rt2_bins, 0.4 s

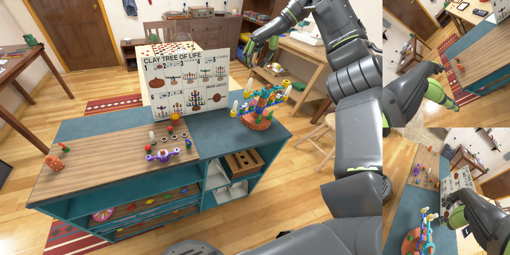R 544 -408 314, 0 0 -100, 40 92 0, 24, tips 15 27 124, 24 66 125, 6 66 125, -10 40 66, -21 39 59. L 377 398 265, 1 0 -100, -100 0 -1, 96, tips 15 12 123, 21 -106 124, 4 -106 125, -13 -107 122, -28 -104 102. Base. Camera 99 -24 535, 67 -21 -71, -30 -95 0

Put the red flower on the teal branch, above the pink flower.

0 127 126 128 129 128 128 191 128 128 128 128 128 128 128 128 128 128 128 128 128 128 128 127 125 129 129 128 128 0 128 128 128 128 128 128 128 128 128 128 128 128 128 128 128 131 137 128
